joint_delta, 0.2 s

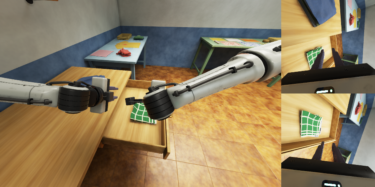R joints 110 18 -111 124 51 -91 30, 501 -75 957, 77 -13 -63, 62 -11 78, 34. L joints 111 45 -116 132 38 -67 5, 522 134 957, 77 -12 -62, 61 -10 78, 34. Torso joints 311. Base. Head 0 42. Camera 153 0 1286, 74 0 -67, 0 -100 0

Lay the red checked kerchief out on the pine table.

R514472496497460468518505 L506577491525420518487505 B500500500
